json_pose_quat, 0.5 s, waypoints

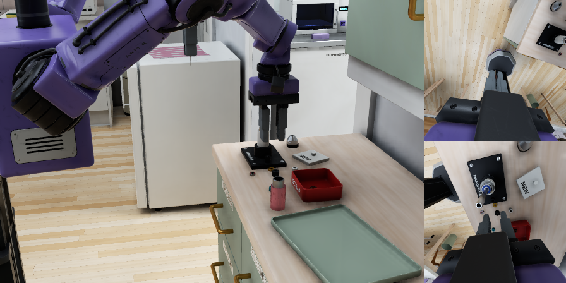R 502 -135 84, 0 0 -100, 99 -14 0, 25. L 403 157 217, 0 0 -100, 0 -100 0, 5. Base. Camera 90 -1077 467, 26 89 -36, 96 -29 -2
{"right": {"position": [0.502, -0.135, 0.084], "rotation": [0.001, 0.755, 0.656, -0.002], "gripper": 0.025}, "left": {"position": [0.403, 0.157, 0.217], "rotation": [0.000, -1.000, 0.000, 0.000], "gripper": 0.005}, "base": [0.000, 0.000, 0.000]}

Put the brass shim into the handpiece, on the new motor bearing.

{"right": {"position": [0.501, -0.140, 0.012], "rotation": [0.001, 0.752, 0.660, -0.001]}, "left": {"gripper": 0.000}}
